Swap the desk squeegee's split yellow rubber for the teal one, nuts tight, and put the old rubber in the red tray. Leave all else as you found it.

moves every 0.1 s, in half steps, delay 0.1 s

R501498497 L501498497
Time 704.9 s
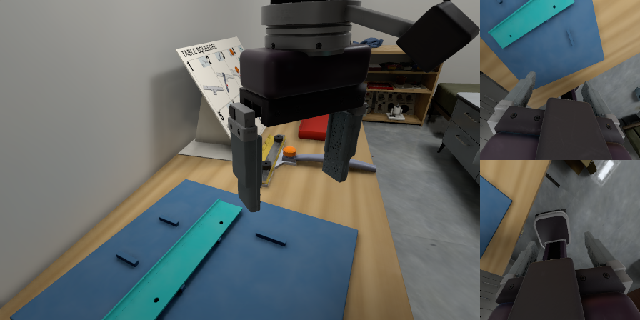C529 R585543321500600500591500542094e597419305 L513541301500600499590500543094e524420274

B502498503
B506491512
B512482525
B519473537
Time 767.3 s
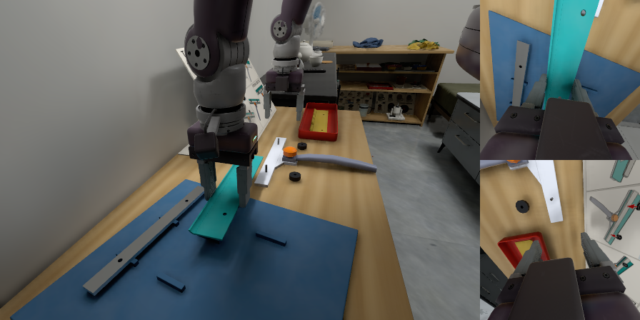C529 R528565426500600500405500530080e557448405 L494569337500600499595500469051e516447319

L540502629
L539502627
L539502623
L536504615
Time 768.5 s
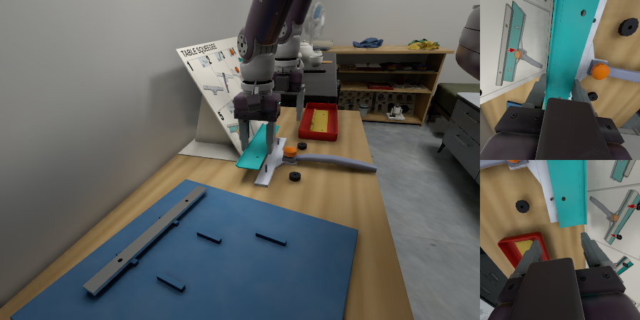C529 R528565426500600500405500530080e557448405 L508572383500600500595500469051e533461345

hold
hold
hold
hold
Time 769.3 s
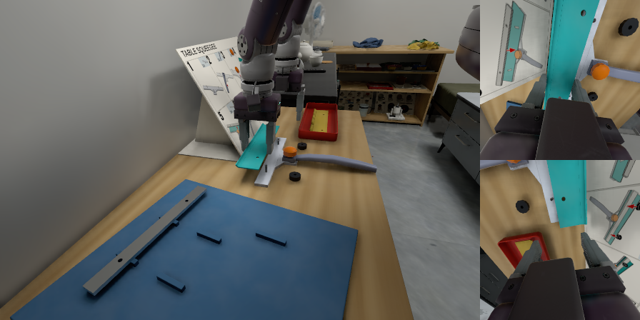C529 R528565426500600500405500530080e557448405 L508572383500600500595500469051e533461345

hold
L505498496
L508500494
L516500493
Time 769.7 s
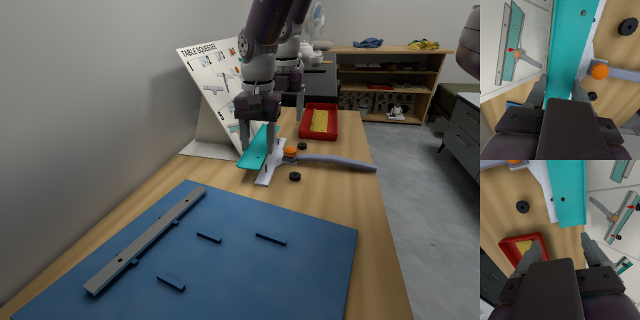C529 R528565426500600500405500530080e557448405 L509572383500600500595500469051e533461345

L520502491
L519504489500502500500
L516506491
L511510495
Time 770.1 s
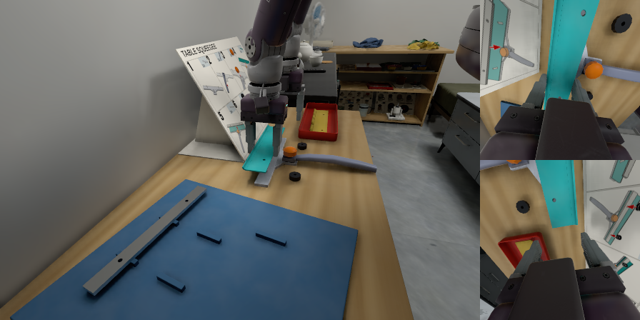C529 R528565426500600500405500530080e557448405 L512572382500600500595500469051e534460345

L505514498
L501516497
L501516497
L501516497
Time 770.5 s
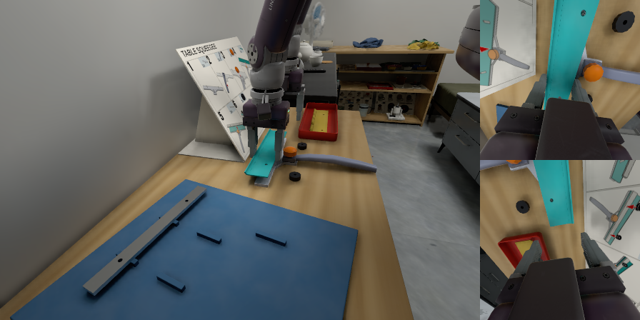C529 R528565426500600500405500530080e557448405 L513576381500600500595500468051e535462345

L501512497
L501510497
L501506497
hold
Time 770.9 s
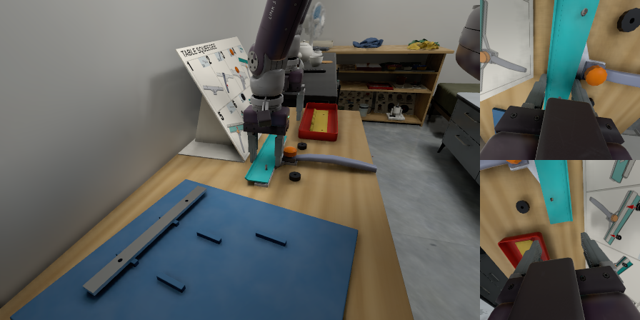C529 R528565426500600500405500530080e557448405 L513579381500600500595500468051e534465346

hold
L501498497502500499515
L501498497502500499509
hold
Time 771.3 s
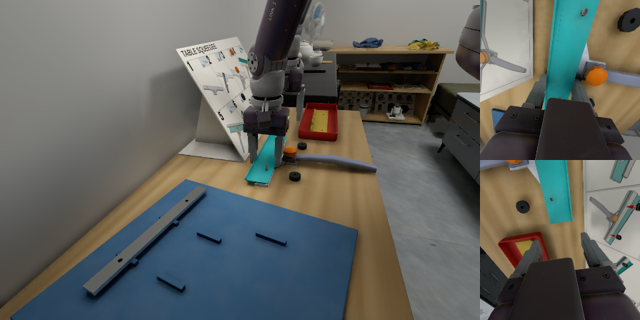C529 R528565426500600500405500530080e557448405 L513579381500600500595500468064e534465346

hold
hold
L501490497
L501480497
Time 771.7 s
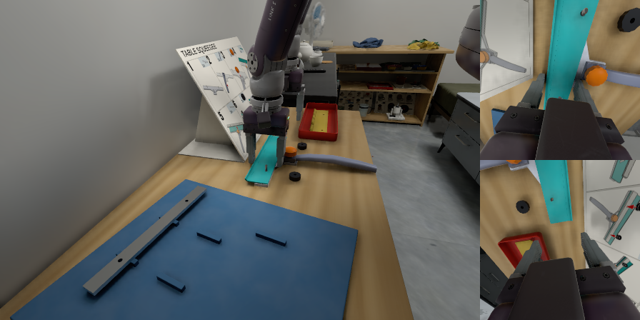C529 R528565426500600500405500530080e557448405 L513579381500600500595500468060e534465346

L498466496
L495456489
L482454473500502500500
R501498497 L464460454498504501481
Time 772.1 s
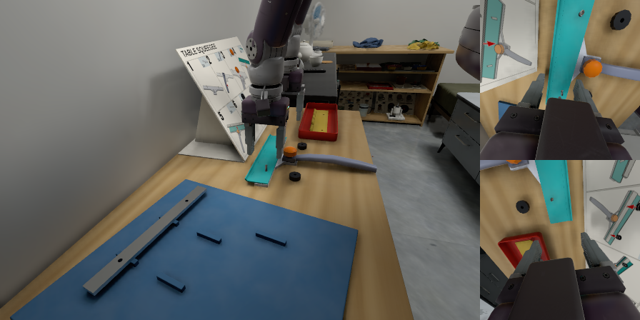C529 R528565426500600500405500530080e557448405 L512572380500600501595500468060e534459345

L443474431498506501500
L430488411500506500500
L422496399500506500500
L419496396498508501500
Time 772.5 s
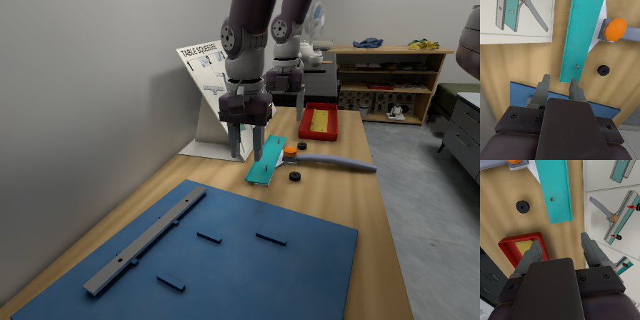C529 R528565426500600500405500530080e557448405 L500567365500600501593500464041e527452337

L416496395498508501500
L416498395498508501500
L416498395498508501500
L417498397499508503500
